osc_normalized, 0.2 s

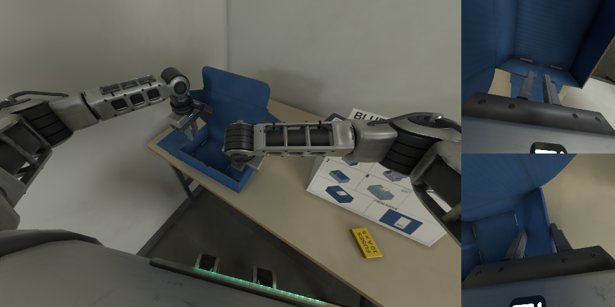R 415 24 875, 42 -8 -90, -34 -94 -8, 49. L 493 240 879, 6 -2 -100, -94 34 -7, 20. Base. Head 12 52. Camera 111 14 1292, 61 13 -78, 20 -98 0

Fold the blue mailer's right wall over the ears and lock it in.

[-0.011, -0.014, -0.052, -0.054, 0.018, -0.006, 0.22, 0.000, 0.000, 0.000, 0.000, 0.000, 0.000, 0.60, 0.000, 0.000, 0.000, 0.000, 0.000]
